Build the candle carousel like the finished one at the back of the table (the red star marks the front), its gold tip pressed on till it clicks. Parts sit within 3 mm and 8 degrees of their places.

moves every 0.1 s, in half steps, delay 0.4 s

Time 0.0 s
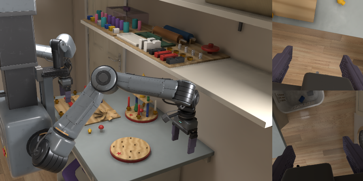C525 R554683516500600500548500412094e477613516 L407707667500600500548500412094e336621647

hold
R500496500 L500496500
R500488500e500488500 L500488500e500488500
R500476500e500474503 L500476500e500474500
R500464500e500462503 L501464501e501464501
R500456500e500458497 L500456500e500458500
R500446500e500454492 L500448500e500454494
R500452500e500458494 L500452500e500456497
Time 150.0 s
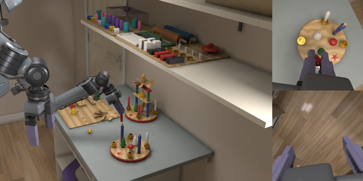C525 R431642464500600500476500403094e374571516 L493708627548588494486501401013e390707640

L523568444497506500500
L516568457499504499500
L511556474
L505538486499502499500
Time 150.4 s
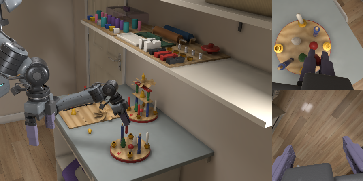C525 R430642464500600500476500403094e374571516 L500716608542590490475501403013e396702633

L503520494
hold
L500500500
hold
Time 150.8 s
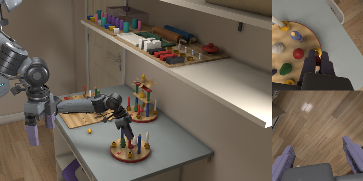C525 R430642464500600500476500403094e374571516 L504728598541590488472500404013e397701629

L500502500
L500512500
L500524500
L500524500
L500518500
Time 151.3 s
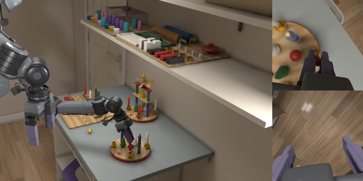C525 R430642464500600500476500403094e374571516 L505732597542590487471500404013e396701629

L500514500
L500514500
L500514500
L500512500
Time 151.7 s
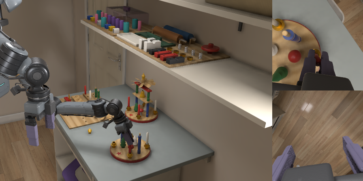C525 R430642464500600500476500403094e374571516 L505736597542590487471500404013e396702629

L500508500
hold
hold
L500500500
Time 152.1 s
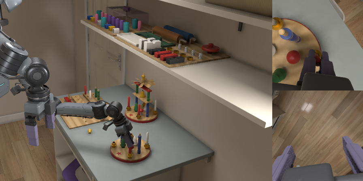C525 R430642464500600500476500403094e374571516 L505739597542590487471500404013e395702629

hold
hold
hold
L500500500500500500513
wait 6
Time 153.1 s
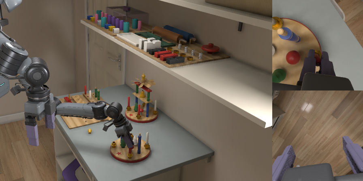C525 R430642464500600500476500403094e374571516 L505740597542590487471500404013e395702629

hold
hold
R500498500 L500498500
R500488500e500488500 L500488500e500488500
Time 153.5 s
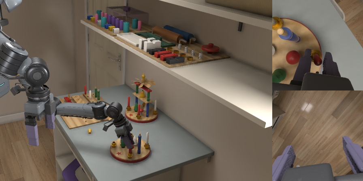C525 R430642464500600500476500403094e374571516 L505740597542590487471500404026e395702629

R500472500e500472500 L500472500e500470500
R500458500e499460499 L501458499e500460500
R500450500e496456496 L500450500e501458499
R500452500e497458497 L500452500e500458500
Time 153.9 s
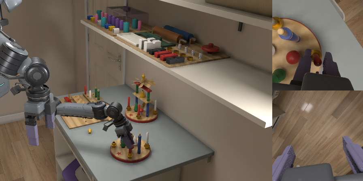C525 R430641464500600500476500403094e373571516 L505740597542590487471500404026e395702629

R500456500e500458497 L500456500e500458500
R500462500e500460500 L500460500e500460500
R500464500e501462501 L500464500e500462500
R500472500e504466504 L500472500e499462501
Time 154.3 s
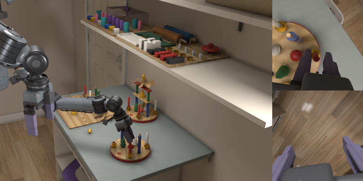C525 R430633464500600500476500403094e373563515 L505731597542590487471500404026e395695629

R500486500e506476505 Le499474501
hold
hold
hold
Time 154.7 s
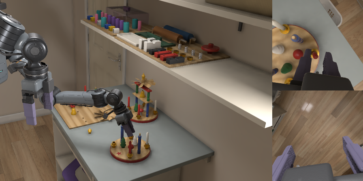C525 R430623464500600500476500403094e373554515 L505722597542590487471500404026e396686629

hold
L495484511500500500504
L488472527
L479476554503496500500
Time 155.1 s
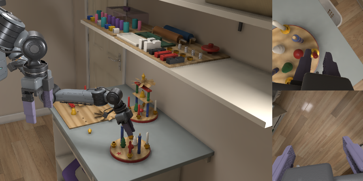C525 R430622464500600500476500403094e374551516 L505720597542590487471500404026e395682629

L470486579504492501500
R500500500 L463494594503490503500
L460500597502486504500
L460506597502482504500
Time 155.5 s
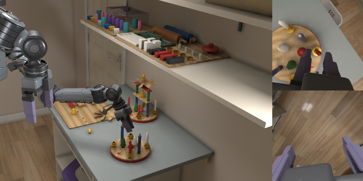C525 R430622464500600500476500403094e373551516 L503716601542590487471500404030e394683630

L460508597500480506500
L460510597500478506500
L460512597499476507500
L460512597497476506500
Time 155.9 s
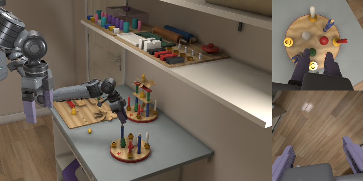C525 R430622464500600500476500403094e373551516 L495715622541591493481501402030e386689637

L460510597497476506500
L459510596499474507500
L460510597500474506500
L460510597500476506500
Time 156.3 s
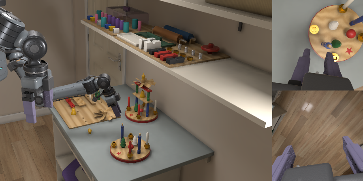C525 R430622464500600500476500403094e373551516 L486718644538593499498500400030e379693643

L459512596499476507500
L460510597499474507500
L460510597499474507500
L459510596497474506500
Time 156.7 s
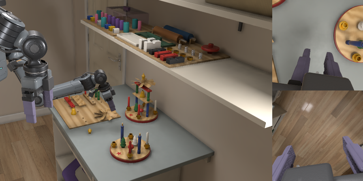C525 R430622464500600500476500403094e373551516 L476720665533594505517499401030e373695647

L459510596499476504500
L459512596499476504500
L459512596497474506500
L459510596497474506500
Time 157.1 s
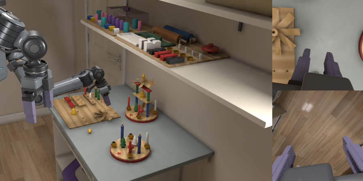C525 R430622464500600500476500403094e373551516 L467722687527596509536498407030e371695652

L459508596497476506500
L459510596497476506500
L460510594496474504500
L460510594496474504500
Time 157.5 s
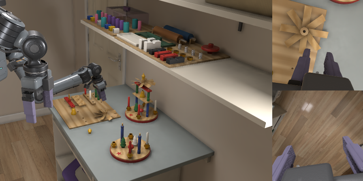C525 R430622464500600500476500403094e373551516 L458725708522597511553498415030e370695657

L459510596496476504500
L459512596499478504500
L460514594499480504500
L460516594497484503500
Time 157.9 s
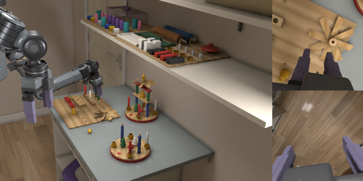C525 R430622464500600500476500403094e373551516 L449727730516598512569498427030e372693665

L462518593499486501500
L464522582500490503500
L469522570
L479520552501498501500
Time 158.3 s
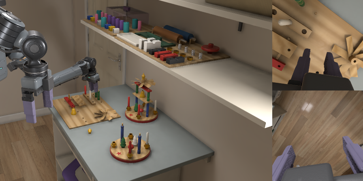C525 R430622464500600500476500403094e373551516 L440731751511599511580498440030e375688675

L487516534
L493510516
hold
hold
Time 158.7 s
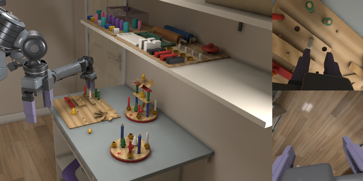C525 R430622464500600500476500403094e373551516 L432735768509599511583499445030e377682686

hold
L500516500
L499532501
L499538501503500500500
L499538501
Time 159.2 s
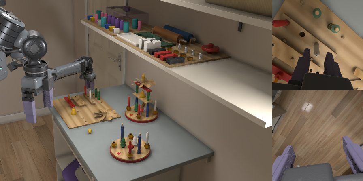C525 R430622464500600500476500403094e373551516 L431737771508599511583499445030e378680689

L500534500
L500522500
L500510500
hold
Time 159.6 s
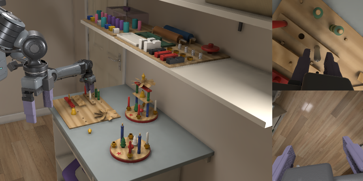C525 R430622464500600500476500403094e373551516 L431742772508599512583500445030e378679689

hold
L501498501500500500480
hold
L500500500
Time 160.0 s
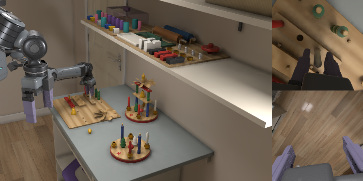C525 R430622464500600500476500403094e373551516 L431748772508599513583500445030e378679689

hold
hold
hold
hold
L500500500500500500496
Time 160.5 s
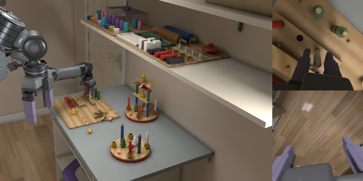C525 R430622464500600500476500403094e373551516 L431748772508599513583500445023e378679689

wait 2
L500482500
L501462499
L504450493
L512448481500502500500
L526458455500504500500
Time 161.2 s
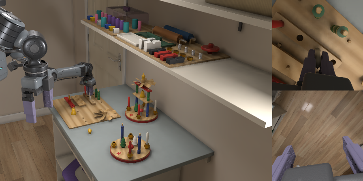C525 R430622464500600500476500403094e373551516 L431748772508599513583500445013e378679689

L541468431497508500500
L550478412497512500500
L554484408500516500500
L554492405500520500500
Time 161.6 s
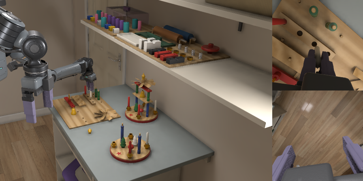C525 R430622464500600500476500403094e373551516 L433737769509599513583500444013e377681687

L555494407500524500500
L557494408500526500500
L555496407500526500500
L554496405499526499500
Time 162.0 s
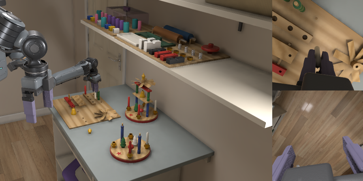C525 R430622464500600500476500403094e373551516 L444732749510599512576500436013e377686678

L554496405499526499500
L555496407499526501500
L555496407499524501500
L555496407500524500500
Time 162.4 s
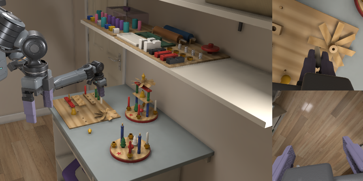C525 R430622464500600500476500403094e373551516 L455731731511599510564501424013e378689670

L554496405500526500500
L554496405500526500500
L555496407500526500500
L554496408500526500500
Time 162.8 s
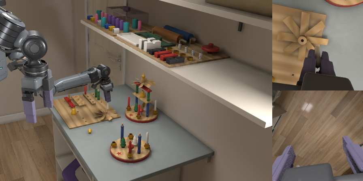C525 R430622464500600500476500403094e373551516 L468730707513599507546500411013e381690663

L554496408500524500500
L554498405500524500500
L554500405500524500500
L554504405499522499500
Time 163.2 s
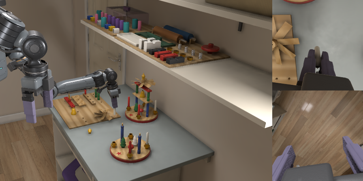C525 R430622464500600500476500403094e373551516 L481729686514599505527501404013e386688658

L554506408499518499500
L550512415499512499500
L542516427499508499500
L530518445
